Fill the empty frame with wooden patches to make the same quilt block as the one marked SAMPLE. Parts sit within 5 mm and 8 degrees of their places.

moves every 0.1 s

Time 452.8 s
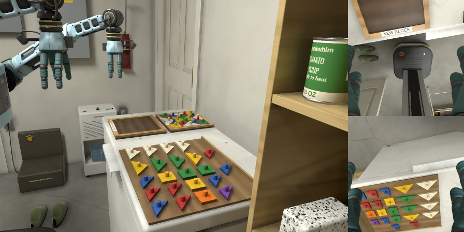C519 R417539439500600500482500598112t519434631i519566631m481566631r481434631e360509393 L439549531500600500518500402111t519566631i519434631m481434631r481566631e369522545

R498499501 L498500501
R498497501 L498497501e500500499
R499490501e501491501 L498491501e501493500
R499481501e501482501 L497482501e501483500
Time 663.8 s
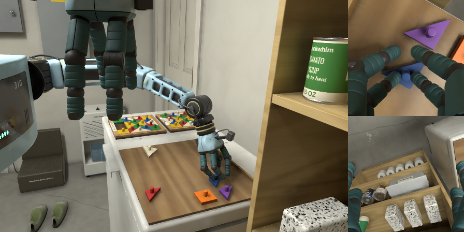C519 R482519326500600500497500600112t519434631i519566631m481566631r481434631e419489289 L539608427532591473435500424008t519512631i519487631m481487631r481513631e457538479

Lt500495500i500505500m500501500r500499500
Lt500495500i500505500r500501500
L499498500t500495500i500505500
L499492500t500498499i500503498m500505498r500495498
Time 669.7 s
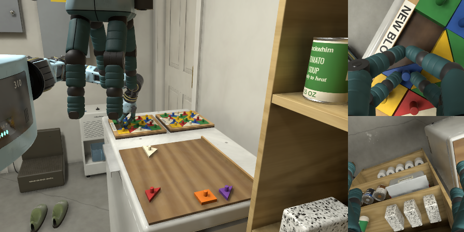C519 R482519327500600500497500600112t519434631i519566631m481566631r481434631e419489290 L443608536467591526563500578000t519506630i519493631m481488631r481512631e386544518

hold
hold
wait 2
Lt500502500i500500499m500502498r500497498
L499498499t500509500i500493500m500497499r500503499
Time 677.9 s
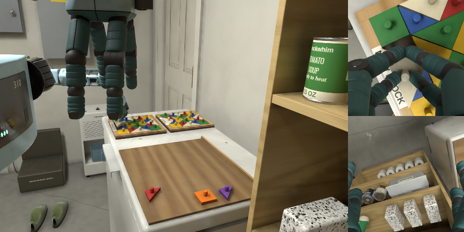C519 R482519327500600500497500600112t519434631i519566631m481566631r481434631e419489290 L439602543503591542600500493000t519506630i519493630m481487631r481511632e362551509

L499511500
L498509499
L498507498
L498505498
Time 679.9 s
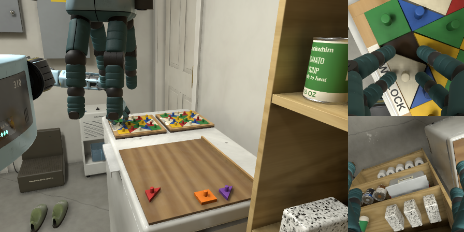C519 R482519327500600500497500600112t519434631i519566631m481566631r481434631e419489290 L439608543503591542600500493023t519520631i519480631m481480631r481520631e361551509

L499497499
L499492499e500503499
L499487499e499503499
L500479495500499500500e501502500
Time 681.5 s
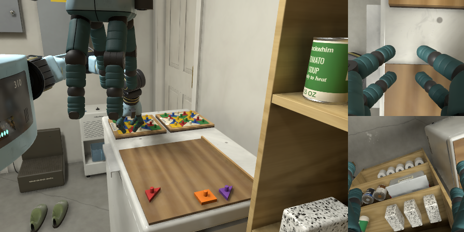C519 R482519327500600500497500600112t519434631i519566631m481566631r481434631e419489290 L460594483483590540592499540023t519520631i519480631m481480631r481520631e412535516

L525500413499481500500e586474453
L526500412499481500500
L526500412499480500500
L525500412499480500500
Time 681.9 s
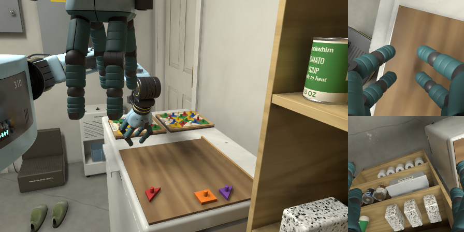C519 R482519326500600500497500600112t519434631i519566631m481566631r481434631e419489290 L470593456475590536581500558023t519520631i519480631m481480631r481520631e439528501

L526501412498480499500
L526504412498481499500
L525508413499481499500
L522512421499483499500
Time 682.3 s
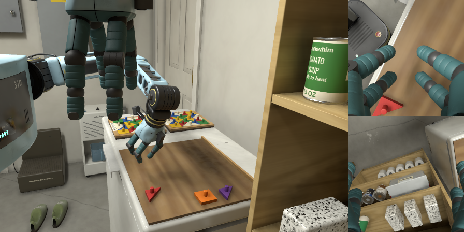C519 R482519326500600500497500600112t519434631i519566631m481566631r481434631e419489289 L479595429468590530567500574023t519520631i519480631m481480631r481520631e456529479

L519514432499485499500
L514514450498488499500
L510513466498492499500
L505509481
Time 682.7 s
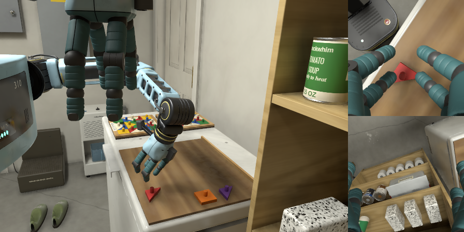C519 R482519326500600500497500600112t519434631i519566631m481566631r481434631e419489289 L484599414465590525558500581023t519520631i519480631m481480631r481520631e462533463

L502505491499498499500
hold
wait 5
L499500502
hold
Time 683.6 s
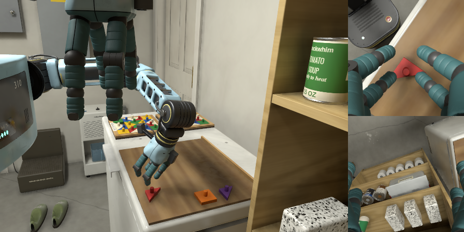C519 R482519326500600500497500600112t519434631i519566631m481566631r481434631e419489289 L485600411465591524557500582023t519520631i519480631m481480631r481520631e462534460

L499500502
hold
hold
L499508501
L498516501
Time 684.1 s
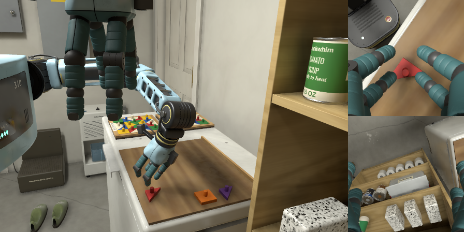C519 R482519326500600500497500600112t519434631i519566631m481566631r481434631e419489289 L485601412465591524557500582023t519520631i519480631m481480631r481520631e462535461

L498521501
L498521501
L499515501
hold
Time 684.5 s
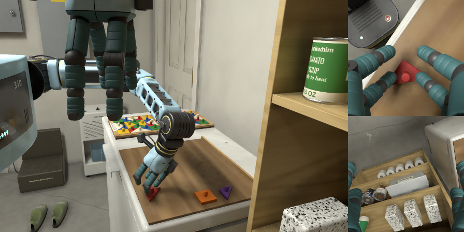C519 R482519326500600500497500600112t519434631i519566631m481566631r481434631e419489289 L485607412465590524557500582023t519520631i519480631m481480631r481520631e462538460

hold
Lt500495500i500505500m500505500r500494500
hold
Lt500495500i500505500m500505500r500494500
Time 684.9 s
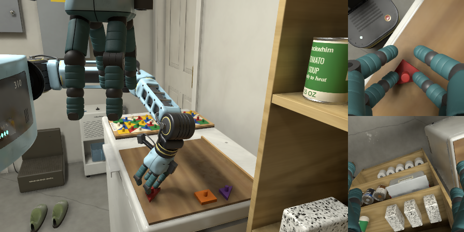C519 R482519326500600500497500600112t519434631i519566631m481566631r481434631e419489289 L485608412465591524557500582015t519516631i519484631m481484631r481515631e462538460

Lt500495500i500505500m500506500r500494500
Lt500495500i500505500m500505500r500494500
Lt500495500i500505500m500506500r500494500
Lt500495500i500505500m500500499r500499499
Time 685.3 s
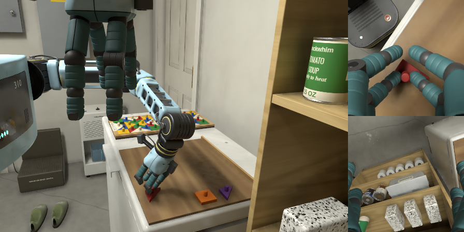C519 R482519326500600500497500600112t519434631i519566631m481566631r481434631e419489289 L485608412465591524557500582005t519511631i519489631m481487632r481512632e462538460

Lt500495500i500505500m500500499
L498499501t500495500i500505500
L498493501t500499500i500501500m500503499r500497499
L499486501t500497498i500505497m500508497r500492497
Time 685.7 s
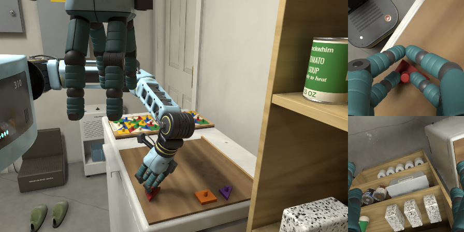C519 R482519326500600500497500600112t519434631i519566631m481566631r481434631e419489289 L485607412465591524557500582000t519506632i519492632m481486631r481512631e462538460

L499479500t500498498i500504498m500507498r500493498e499487501
L499477500t500497498i500505497m500508497r500492497
L499483501t500498499i500503498m500506498r500494498
L499490501
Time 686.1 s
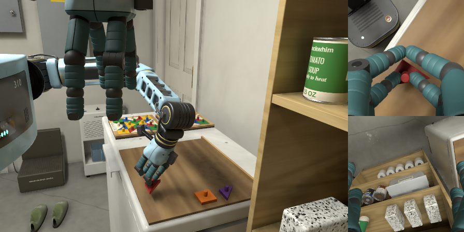C519 R482519326500600500497500600112t519434631i519566631m481566631r481434631e419489289 L485601412465591524557500582000t519506630i519493630m481487631r481511631e462534460

Li500503499
hold
hold
L497492505500501500500
L495485512500503500500
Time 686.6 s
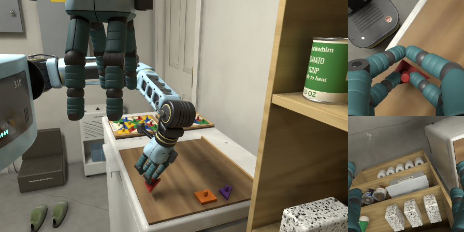C519 R482519326500600500497500600112t519434631i519566631m481566631r481434631e419489289 L485600412465591524557500582000t519506630i519493630m481487631r481511631e462533461

L491483528500508500500
L487485545500514500500
L481489564500520500500
L477492579500524500500
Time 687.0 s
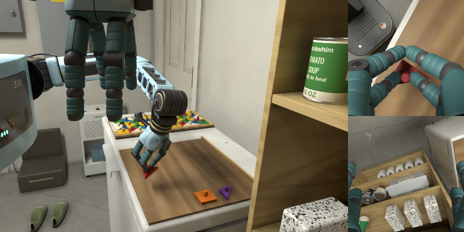C519 R482519326500600500497500600112t519434631i519566631m481566631r481434631e419489289 L481595424469591528567500574000t519506630i519493630m481487631r481511631e459529472

L474495588500527500500
L473497591500529501500
L472499592501529501500
L472499592501529501500
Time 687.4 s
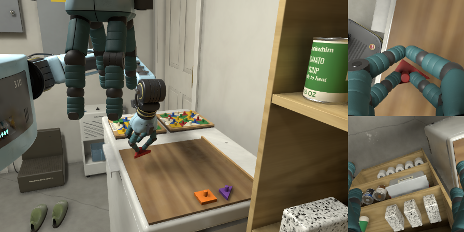C519 R482519326500600500497500600112t519434631i519566631m481566631r481434631e419489289 L474594448478591535584500554000t519506630i519493630m481487631r481511631e444528496

L472500591501529501500
L472499591501530501500
L472500590501530500500
L472500590502530500500
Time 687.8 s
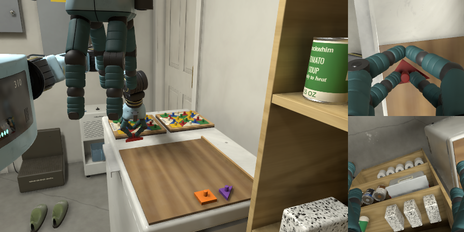C519 R482519326500600500497500600112t519434631i519566631m481566631r481434631e419489289 L465594478490591540597500525000t519506630i519493630m481487631r481511631e416533515

L472500590502529500500e391544517
L472500590502529500500
L472500589502529500500
L472501590502529500500e411536477
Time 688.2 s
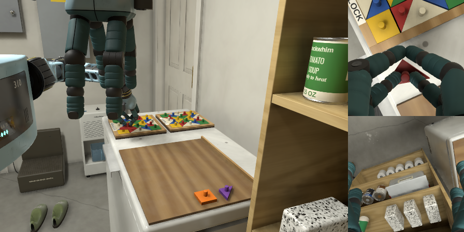C519 R482519327500600500497500600112t519434631i519566631m481566631r481434631e419489289 L455594510505592540599499488000t519506630i519493630m481487631r481511631e382547517

L471503591503529500500e424527472
L471507590503529500500e439519472
L473511582503526500500e456511477
L476513571502523500500e470506483
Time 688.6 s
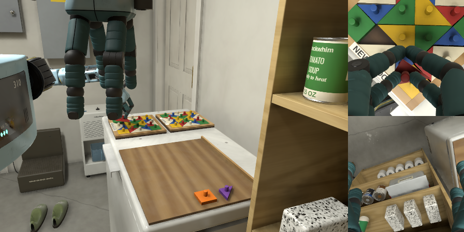C519 R482519326500600500497500600112t519434631i519566631m481566631r481434631e419489290 L446596537518591537591499458000t519506630i519493630m481487631r481511631e361554508

L482513553502517499500e482503489
L487511537502512499500e489502493
L492507521
hold
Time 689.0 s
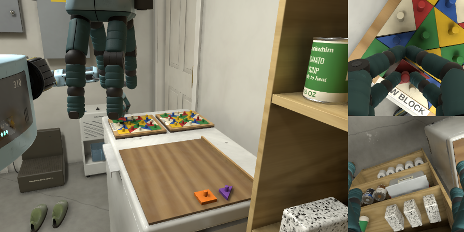C519 R482519327500600500497500600112t519434631i519566631m481566631r481434631e420489290 L441600551524591534583500444000t519506630i519493630m481487631r481511631e357555505

hold
hold
hold
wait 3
L499499498
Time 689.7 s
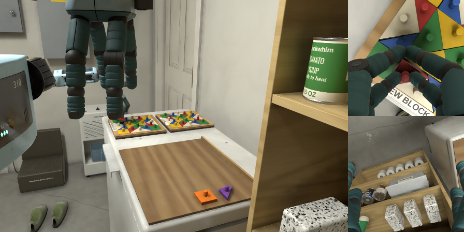C519 R482519327500600500497500600112t519434631i519566631m481566631r481434631e420489290 L441600552524591535583500444000t519506630i519493630m481487631r481511631e357555505

hold
hold
hold
L500504499500502500500
L500509500500504500500
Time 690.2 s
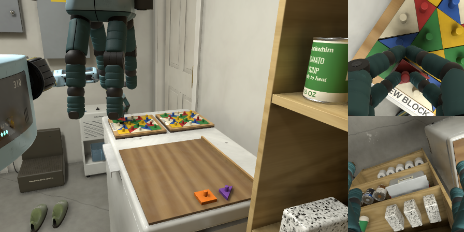C519 R482519327500600500497500600112t519434631i519566631m481566631r481434631e419489290 L441600552524591535582500443000t519506630i519493630m481487631r481511631e357555505

L500512500500504500500
L500513500
L499512499
L499511499
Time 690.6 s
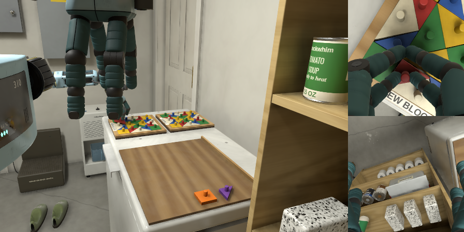C519 R482519327500600500497500600112t519434631i519566631m481566631r481434631e419489290 L441604552525591534580500441000t519506630i519493630m481487631r481511631e356555505

L499509499
L499506500e501505499
L499504500e501505499
Le501502500
